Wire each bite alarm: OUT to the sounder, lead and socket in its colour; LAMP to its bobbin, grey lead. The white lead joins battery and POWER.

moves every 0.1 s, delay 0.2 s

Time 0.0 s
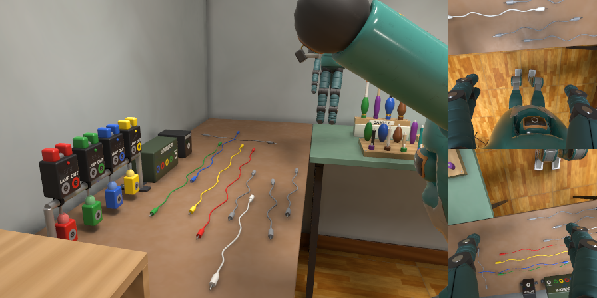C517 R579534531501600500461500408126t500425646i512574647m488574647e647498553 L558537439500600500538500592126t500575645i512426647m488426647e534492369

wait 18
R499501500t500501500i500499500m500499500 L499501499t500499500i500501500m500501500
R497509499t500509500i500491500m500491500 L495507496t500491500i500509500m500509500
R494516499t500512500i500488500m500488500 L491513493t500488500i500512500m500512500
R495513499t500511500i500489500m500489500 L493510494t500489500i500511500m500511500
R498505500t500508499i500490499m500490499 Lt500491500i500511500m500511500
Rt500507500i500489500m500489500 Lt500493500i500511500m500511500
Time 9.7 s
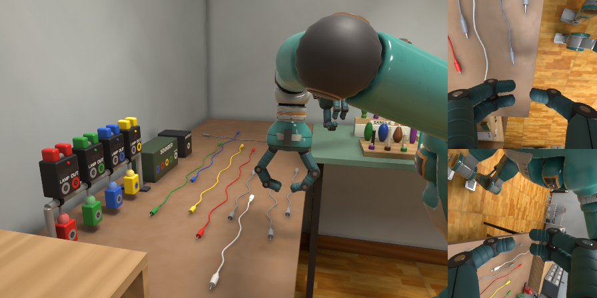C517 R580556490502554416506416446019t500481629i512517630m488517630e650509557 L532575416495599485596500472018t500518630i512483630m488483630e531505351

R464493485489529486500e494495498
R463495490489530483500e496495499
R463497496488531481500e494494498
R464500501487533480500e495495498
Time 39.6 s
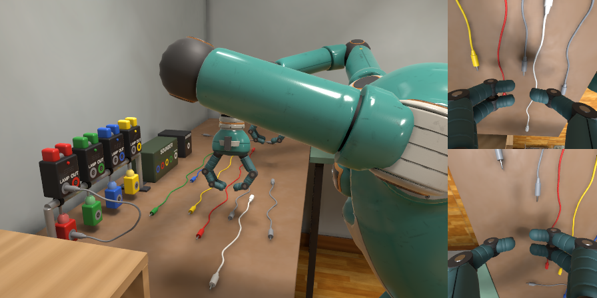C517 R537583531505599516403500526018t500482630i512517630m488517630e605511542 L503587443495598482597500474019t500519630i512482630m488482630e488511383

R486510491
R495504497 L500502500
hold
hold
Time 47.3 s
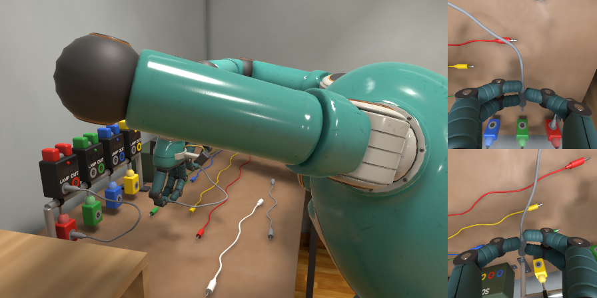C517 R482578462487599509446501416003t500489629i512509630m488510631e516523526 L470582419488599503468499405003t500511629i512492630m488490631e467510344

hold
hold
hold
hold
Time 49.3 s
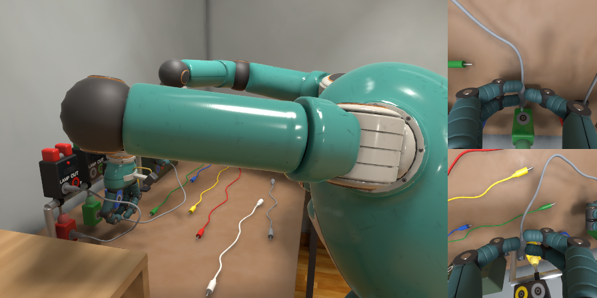C517 R463577467486599508446500416003t500489629i512509630m488510631e513524524 L442597427489599503468500405002t500511630i512492631m488490631e463521353

L496499500499500499500
L495499501
L495500501500500499500
L495500501
L495500501
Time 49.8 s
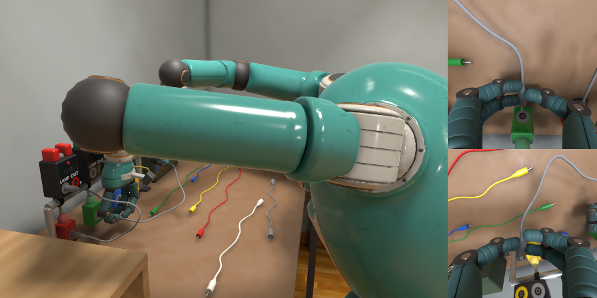C517 R463577467486599508446500416003t500489629i512509630m488510631e513524524 L440597427490599503468499405002t500511630i512492631m488490631e463522354

L495500501
L495501501
L495501501
L495501501
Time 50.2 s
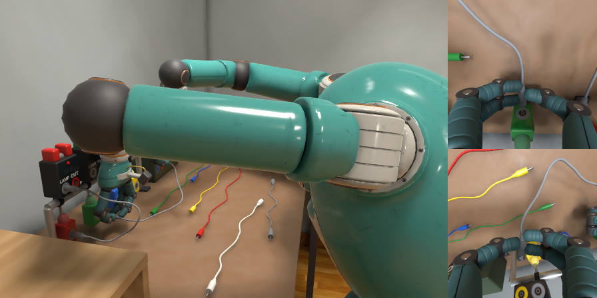C517 R463577467486599508446500416003t500489629i512509630m488510631e513524524 L438597427490599503468500405002t500511630i512492631m488490631e463522355

L495500501
L495499502
L494498502t500483488
L493498502500500500500t500481486i500514491m500518489
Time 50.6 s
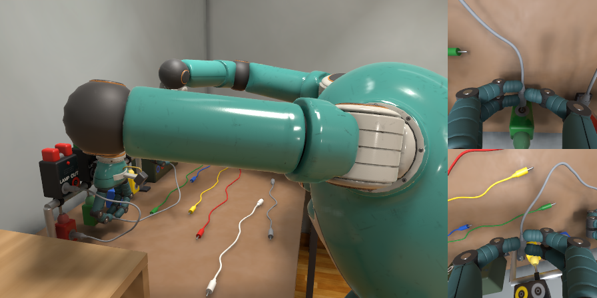C517 R463577467486599508446500416003t500489629i512509630m488510631e513524524 L436597428490599503468500405002t500511630i512492631m488490631e463523356

L492498502t500479483i500516489m500520487
L492498502t500478482i500517488m500521486
L491498503
L489498503
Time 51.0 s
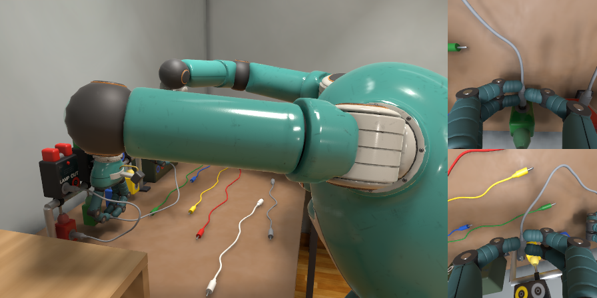C517 R463577467486599508446500416003t500489629i512509630m488510631e513524524 L435597428491600502468499405003t500511630i512492631m488490632e463523357

L488498503
hold
L491499502
hold
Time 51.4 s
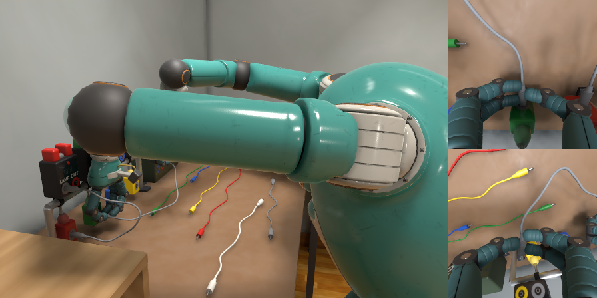C517 R463577467486599508446500416003t500489629i512509630m488510631e513524524 L434597429492600502468499405003t500511630i512492631m488490631e463524358

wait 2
L496499501500500501500t500478482i500516489m500520487
L500500500500500500500t500486489i500509493m500512492
L501500500t500499496i500498498m500500497
Lt500507499i500491500m500493499
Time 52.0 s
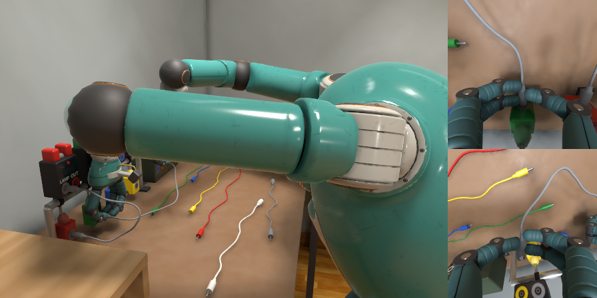C517 R463577467486599508446500416003t500489629i512509630m488510631e513524524 L434597429491600502468499405003t500511631i512492631m488490632e463524358

L500499500500501500500t500508499i500490500m500492499
L501498500t500508500i500491501m500492500
L505489499t500504501i500496501m500496501
L509476497500498500500t500501500m500499500e502482494
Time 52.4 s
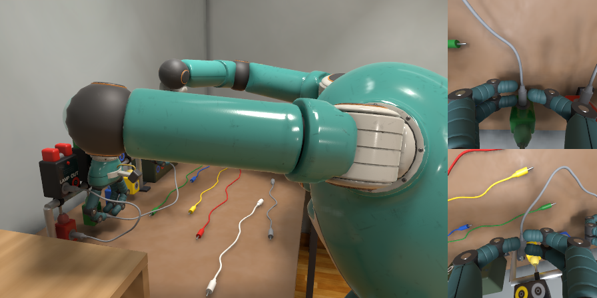C517 R463577467486599508446500416003t500489629i512509630m488510631e513524524 L434596429492600502467499406016t500517629i512484630m488484630e462524358

L511462494500493500500t500499500i500501500
R499499498 L510455490500487500500t500499500i500501500m500501500
R496496489500498499500 L508454488500483501500
R492493478500495499500 L508457485500482501500
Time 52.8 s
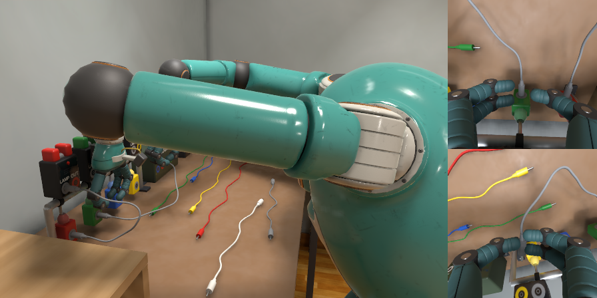C517 R463577467486599508446500416003t500489629i512509630m488510631e513524524 L438585427491600502474499404020t500519629i512482631m488482630e464518355

R487489467500491499500e482492473 L511463477500482501500e510476479
R484485460500489499500 L514468467500482501500
R483484456500489498500 L518476459500482500500
R482484454499489498500 L520482454500483500500
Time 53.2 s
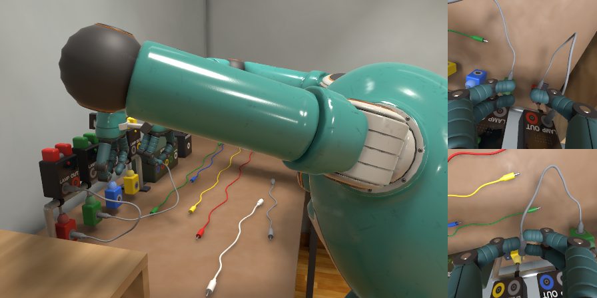C517 R458574457487599507454500411003t500489629i512509630m488510631e508523517 L441567419489599499500499400019t500519629i512483631m488483630e467508348

R481484454499489498500 L521485453500485500500
R481486456500489499500 L521486453499485500500
R480496463500490499500 L520488456499483501500e522493464
R479506472500492499500 L518492461499482501500
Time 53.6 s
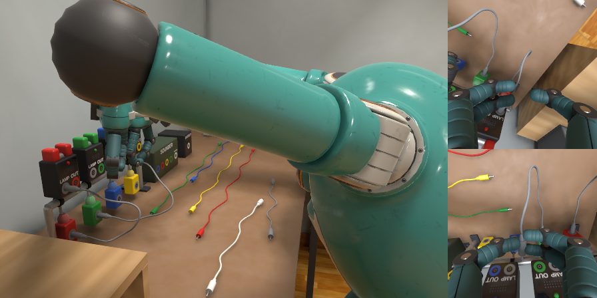C517 R451567437490599504469501405003t500489629i512509630m488510631e499520498 L450559399488599497524500403019t500519629i512483631m488483630e474503330

R481514487 L513499470499482500500
R486516498 L508505480499481500500
R492512503 L506508487499481500500
L505509491499482501500
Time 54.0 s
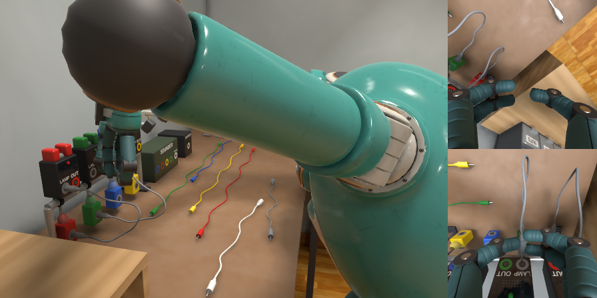C517 R442570428491600504477502403003t500489629i512509630m488510631e495521483 L456556384487599493549500413019t500519629i512483631m488483630e482501316

R500500500 L503507494499489501500
hold
L499500500
hold
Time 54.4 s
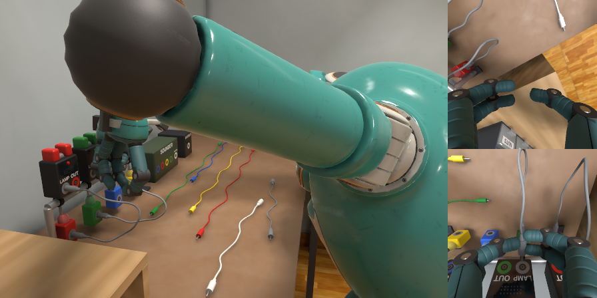C517 R441572428491600503477501403003t500489629i512509630m488510631e495522482 L458560380488599489566500425019t500519629i512483631m488483630e483502314

hold
hold
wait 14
R498500501499499499500
R496499501499498498500
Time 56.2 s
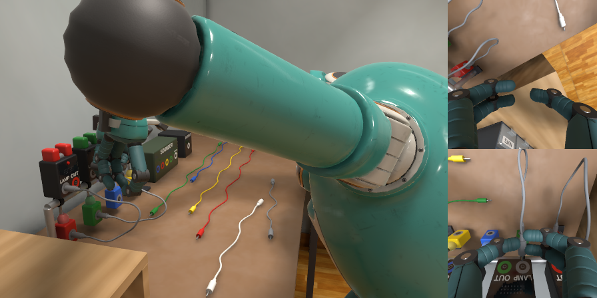C517 R441572428491600503477501403003t500489629i512509630m488510631e495522482 L458559380488599489566500425019t500519629i512483631m488483630e483502314

R495499501499498497500
R495499501499499497500
R495500501
R495500501
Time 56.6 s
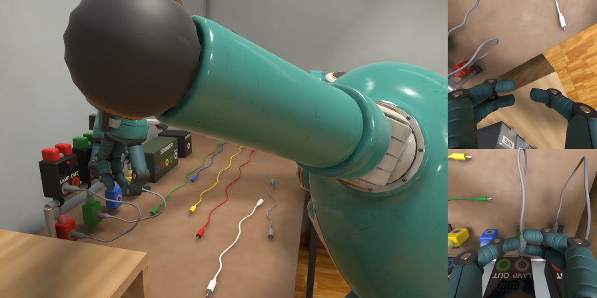C517 R440572429494600502480501402003t500489629i512509630m488510631e495522481 L458559380488599489566500425019t500519629i512483631m488483630e483502314

R494501501
R494501502
R495500502
R495498501
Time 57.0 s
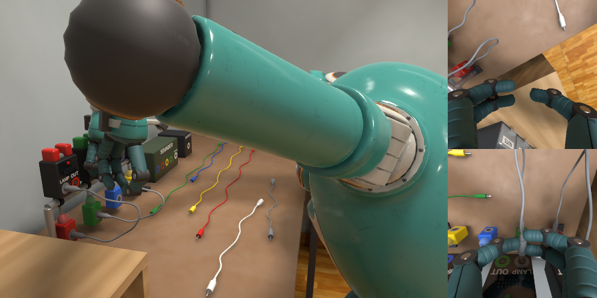C517 R437572429495600501480500402003t500489629i512509630m488510631e495523479 L458559380488599489566500425019t500519629i512483631m488483630e483502314

R494497501t500516488i500488493m500484491
R493498502t500518487i500486492m500483490
R492498503t500520484i500485490m500481488
R493498502t500521483i500484489m500480487
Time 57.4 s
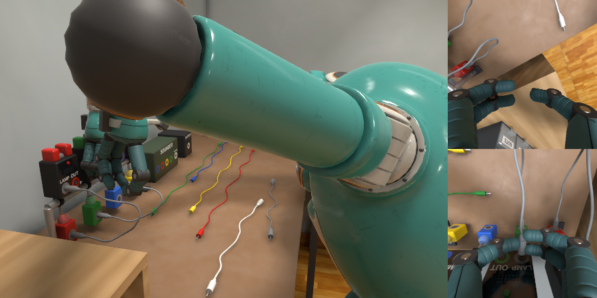C517 R436572430495600501480500402003t500489630i512509630m488510631e495523477 L458559380488599489566500425019t500519629i512483631m488483630e483502314

R491498503500500501500
R490499503i500484490
R491499503
R492498503
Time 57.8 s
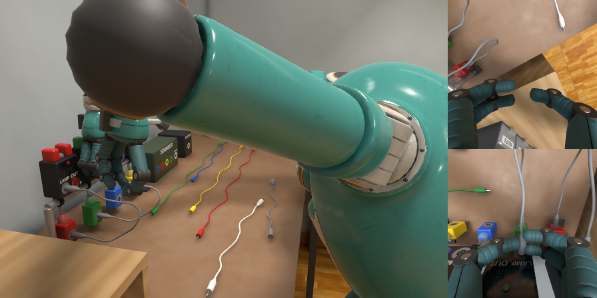C517 R434571430496600501480500402003t500489630i512509630m488509631e495522475 L458559380488599489566500425019t500519629i512483631m488483630e483502314

hold
hold
R496499502500500501500t500520484i500485490m500482488 L500502502500499499500
R499500501500500500500t500512491i500492495m500490493 L501504504500498499500
